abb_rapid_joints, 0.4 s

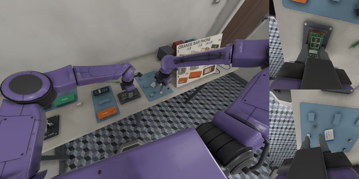R joints 151 48 15 119 -45 -67 -57, 436 -304 902, 0 0 -100, 92 39 0, 33. L joints 107 -1 66 81 88 83 -33, 460 -86 885, 0 0 -100, 99 12 0, 42. Torso joints 705. Base. Head -17 54. Camera 120 -22 1411, 56 -17 -81, -29 -96 0
T_ROB_R: MoveAbsJ [151.3,48.0,14.7,118.8,-45.4,-66.9,-57.4], vmax, fine, tool0;
T_ROB_R: g_MoveTo 33.4;
T_ROB_L: MoveAbsJ [107.5,-0.9,66.3,81.3,88.4,83.2,-32.7], vmax, fine, tool0;
T_ROB_L: g_MoveTo 42.5;
Set_torso [705.4];
Set_base [0.0,0.0,0.0];
Set_head [-17.1,54.4];

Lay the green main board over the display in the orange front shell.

T_ROB_L: MoveAbsJ [107.4,-0.7,66.2,81.6,88.3,83.0,-32.5], vmax, fine, tool0;
T_ROB_L: g_MoveTo 39.1;
Set_base [0.2,0.0,0.0];
